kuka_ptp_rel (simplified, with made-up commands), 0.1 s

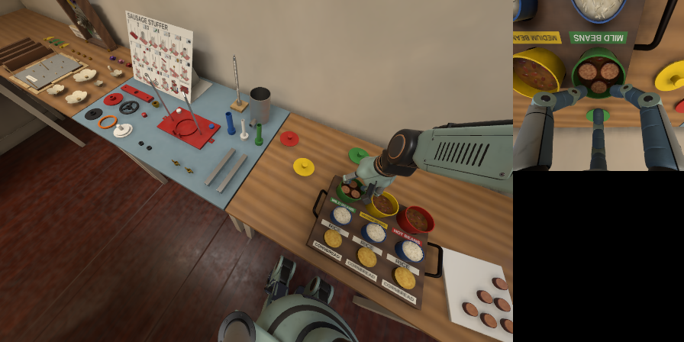R joints -10 7 121 -8 29 -43, 418 68 94, 22 1 -97, 49 86 12, 40, tips 0 -28 146, 24 14 147, -24 14 147. Torso joints 203. Base. Camera 33 242 613, 42 24 -88, 50 -87 0

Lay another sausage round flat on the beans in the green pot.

PTP_REL {A1 0.00, A2 -0.04, A3 -0.08, A4 0.03, A5 0.12, A6 -0.03}
GRIP(40.0)
